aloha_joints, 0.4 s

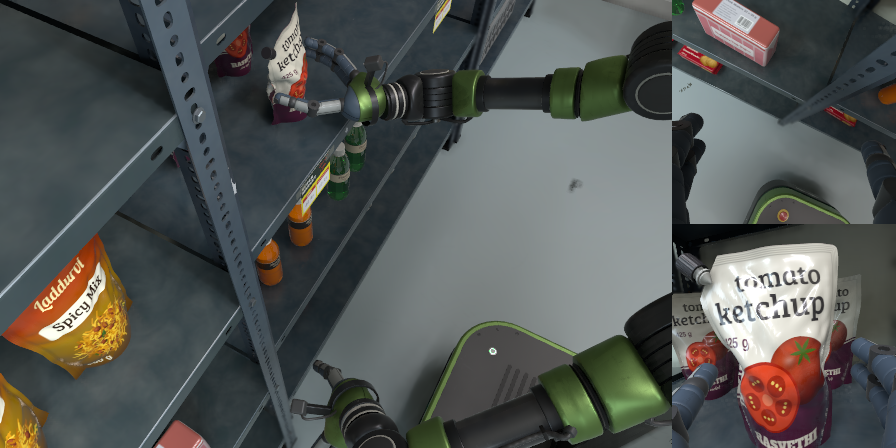R joints -6 4 66 119 -52 -41, 653 -74 1021, 97 17 18, 17 -98 0, 112, tips 0 -66 146, 12 63 147, -12 64 147. L joints 46 -15 86 57 -78 38, 389 349 804, 50 6 -86, 34 -93 13, 126, tips 0 75 145, 12 -74 147, -12 -74 147. Torso joints 766. Camera 249 526 1665, 27 -48 -84, -87 -49 0
[0.810, -0.268, 1.505, 0.988, -1.363, 0.669, 1.00, 0.000, 0.075, 0.145, 0.012, -0.074, 0.147, -0.012, -0.074, 0.147, -0.105, 0.067, 1.143, 2.078, -0.915, -0.716, 0.89, 0.000, -0.066, 0.146, 0.012, 0.063, 0.147, -0.012, 0.064, 0.147, 0.766]

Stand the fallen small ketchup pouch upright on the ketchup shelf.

[0.810, -0.268, 1.505, 0.988, -1.362, 0.669, 1.00, 0.000, 0.075, 0.145, 0.012, -0.074, 0.147, -0.012, -0.074, 0.147, -0.083, -0.213, 1.576, 1.791, -0.815, -0.313, 1.00, 0.000, -0.074, 0.146, 0.012, 0.074, 0.147, -0.012, 0.073, 0.147, 0.766]
